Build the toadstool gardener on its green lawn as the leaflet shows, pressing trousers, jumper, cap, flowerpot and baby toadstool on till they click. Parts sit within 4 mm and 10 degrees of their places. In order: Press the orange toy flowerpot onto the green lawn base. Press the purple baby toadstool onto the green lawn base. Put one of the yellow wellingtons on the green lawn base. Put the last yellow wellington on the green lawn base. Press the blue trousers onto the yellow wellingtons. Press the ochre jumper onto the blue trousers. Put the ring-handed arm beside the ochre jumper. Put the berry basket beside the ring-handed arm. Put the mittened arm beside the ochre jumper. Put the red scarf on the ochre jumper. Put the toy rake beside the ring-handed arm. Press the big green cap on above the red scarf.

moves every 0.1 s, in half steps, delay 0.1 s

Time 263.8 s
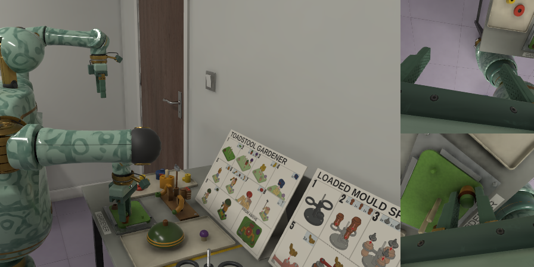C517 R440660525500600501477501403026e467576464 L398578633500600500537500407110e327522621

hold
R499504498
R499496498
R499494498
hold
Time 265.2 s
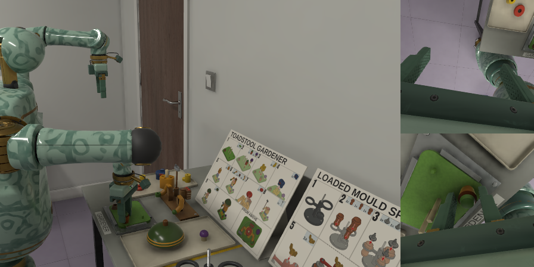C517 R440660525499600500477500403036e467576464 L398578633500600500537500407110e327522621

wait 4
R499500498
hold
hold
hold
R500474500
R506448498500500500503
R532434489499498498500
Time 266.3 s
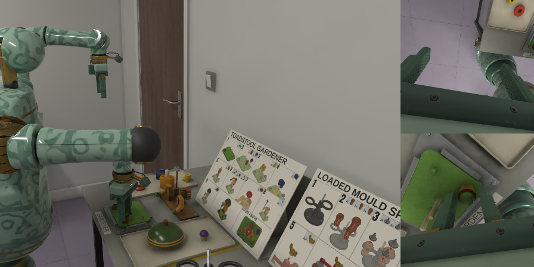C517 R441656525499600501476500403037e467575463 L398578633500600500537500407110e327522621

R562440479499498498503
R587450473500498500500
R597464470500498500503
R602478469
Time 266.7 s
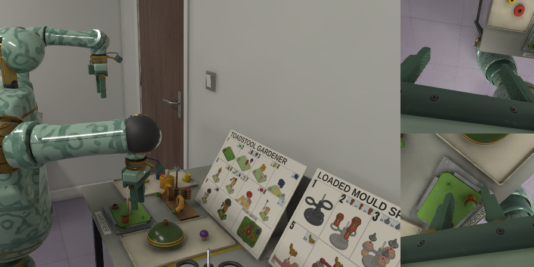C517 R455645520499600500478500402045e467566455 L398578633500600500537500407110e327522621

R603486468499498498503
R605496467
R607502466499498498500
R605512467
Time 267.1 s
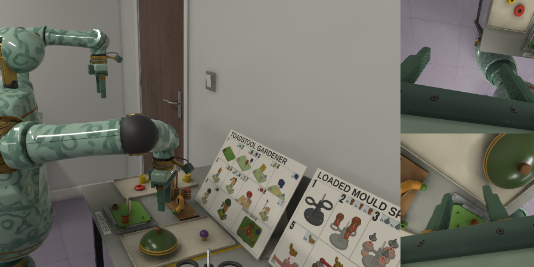C517 R477643514499600500479500402048e467563447 L398578633500600500537500407110e327522621

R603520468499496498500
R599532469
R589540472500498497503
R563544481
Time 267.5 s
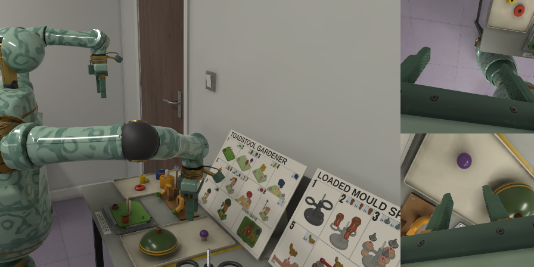C517 R500649506499600500481500402048e467569447 L398578633500600500537500407110e327522621

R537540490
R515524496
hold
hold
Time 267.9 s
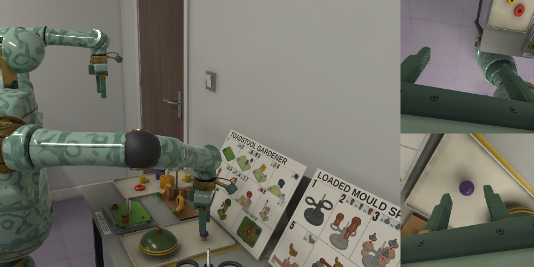C517 R505655505500600500482500402051e468573449 L398578633500600500537500407110e327522621

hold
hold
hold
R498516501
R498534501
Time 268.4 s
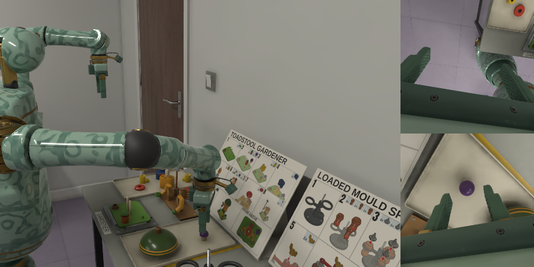C517 R505656505501600500482500402051e468574449 L398578633500600500537500407110e327522621

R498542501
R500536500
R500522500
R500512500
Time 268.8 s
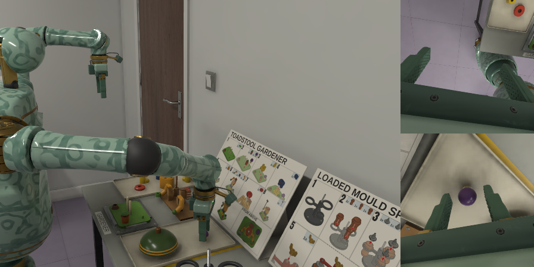C517 R505663505500600500482500402051e468578451 L398578633500600500537500407110e327522621

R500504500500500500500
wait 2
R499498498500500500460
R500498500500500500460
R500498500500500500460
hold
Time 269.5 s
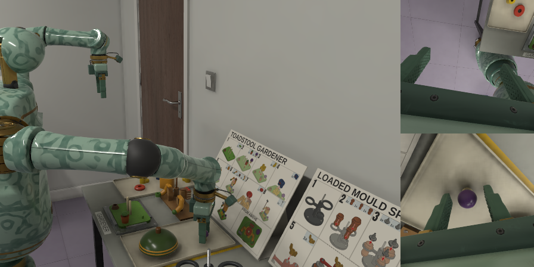C517 R505664505500600500482500402051e467579451 L398578633500600500537500407110e327522621

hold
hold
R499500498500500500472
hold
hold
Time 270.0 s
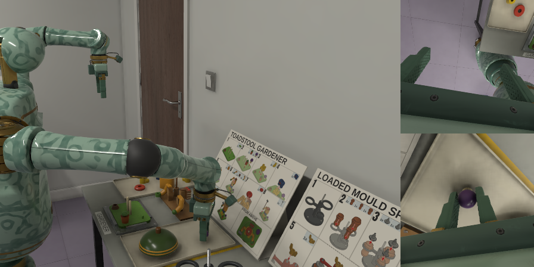C517 R505664505500600500482500402027e467579451 L398578633500600500537500407110e327522621

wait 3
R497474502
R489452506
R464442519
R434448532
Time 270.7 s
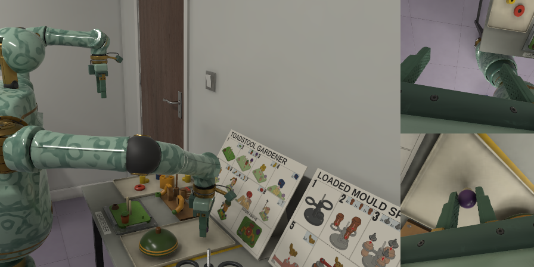C517 R504658506500600500481500402027e468573449 L398578633500600500537500407110e327522621

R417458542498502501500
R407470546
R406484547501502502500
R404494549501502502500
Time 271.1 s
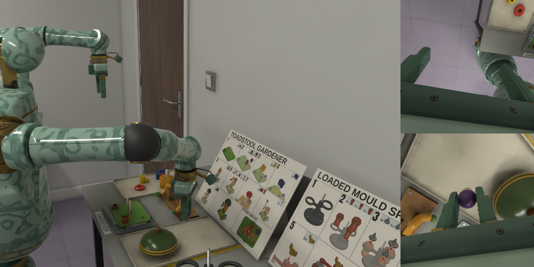C517 R489650514501600499481499402027e467569450 L398578633500600500537500407110e327522621

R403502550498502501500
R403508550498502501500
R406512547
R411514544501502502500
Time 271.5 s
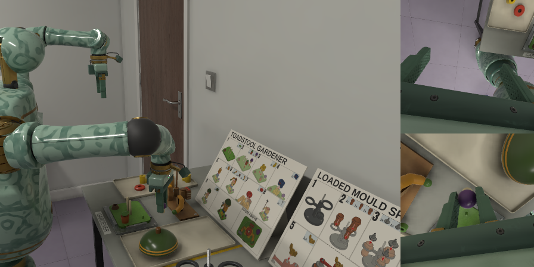C517 R466651526500600499479499402027e467569460 L398578634500600500537500407110e327522621

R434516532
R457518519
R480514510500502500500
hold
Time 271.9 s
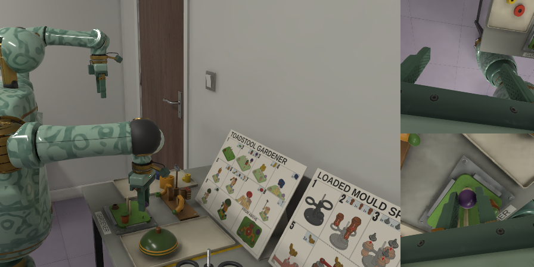C517 R454654531500600499478499402027e467571466 L398578634500600500537500407110e327522621

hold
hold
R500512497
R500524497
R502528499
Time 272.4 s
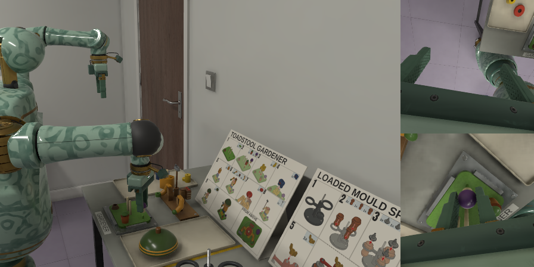C517 R454656532500600499477499403027e466573467 L398578633500600500537500407110e327522621

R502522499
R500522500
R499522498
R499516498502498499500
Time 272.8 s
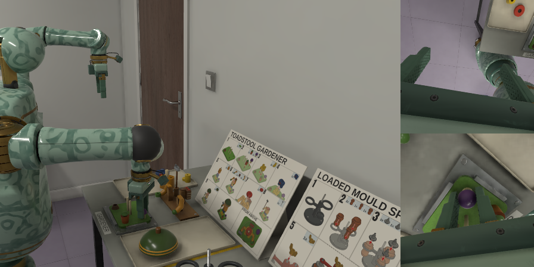C517 R454661532500600499477499403027e466575467 L398578633500600500537500407110e327522621

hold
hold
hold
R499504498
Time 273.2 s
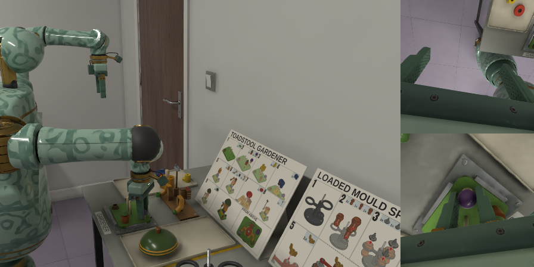C517 R454661532501600500478500402027e466575467 L398578633500600500537500407110e327522621

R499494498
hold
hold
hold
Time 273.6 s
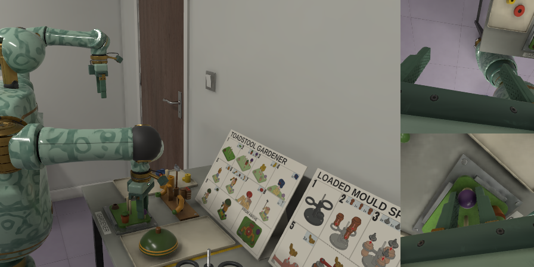C517 R454660532501600499478499402027e466575467 L398578634500600500537500407110e327522621

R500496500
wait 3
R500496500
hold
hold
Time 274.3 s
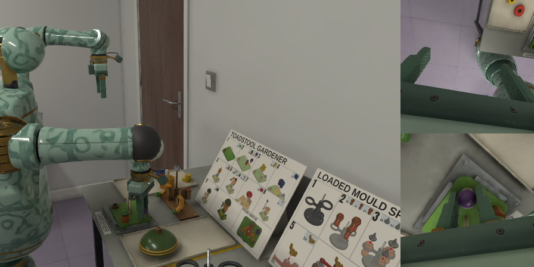C517 R454660532501600499478499402027e466575467 L398578633500600500537500407110e327522621

hold
R500502500
R500504500500500500510
hold
hold
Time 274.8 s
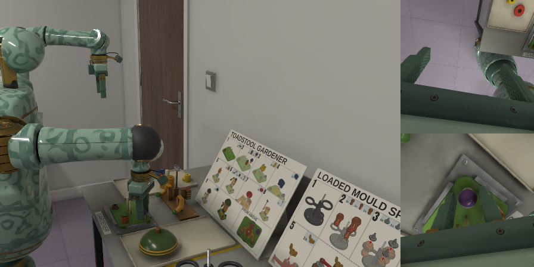C517 R454660532500600499478499402037e466575467 L398578633500600500537500407110e327522621

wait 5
R499502498
hold
hold
hold
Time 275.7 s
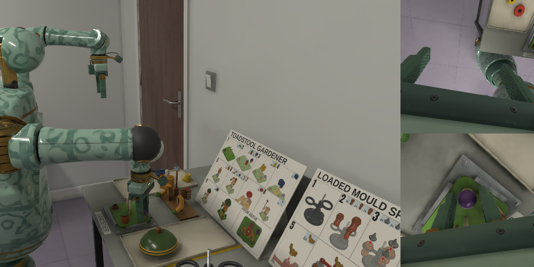C517 R454661531500600499478499402037e466575467 L398578633500600500537500407110e327522621

L498500501
L493502508
L483506518500498497500
L474512529499498496500
L466522538498498494500
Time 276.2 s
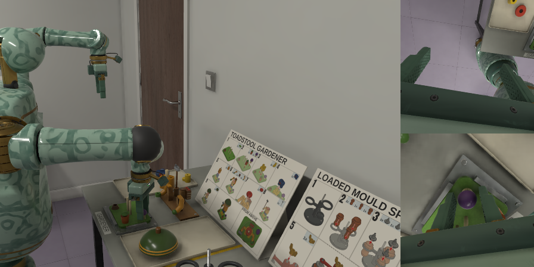C517 R454661531500600499478499402037e466575467 L397579635501600500538500407110e325523622

L461534544498500494500
L460548547496502495500e457570529
L463562545496506495500e461586534
L473578537495510496500e470596537
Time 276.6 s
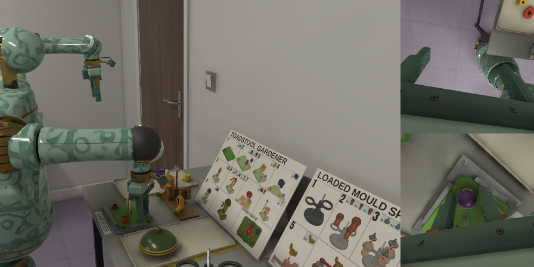C517 R454661531500600499478499402037e466575467 L388588645506600497537495407110e314539629

L487590527495516496500e483604538
L510594513496524495500e503608538
L533596498499532496500e526610538
L561596482500544497500e553610541
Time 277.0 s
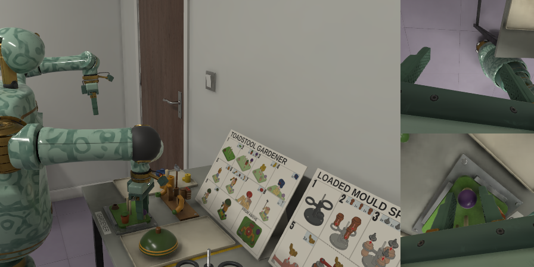C517 R454661532500600499478499402037e466575467 L388607650509599492524490403110e314562636

L586592461500556497500e582604536
L601582445499564498500e601594529
L607566433500566497500e609574519
L611552425505570496500e622558510
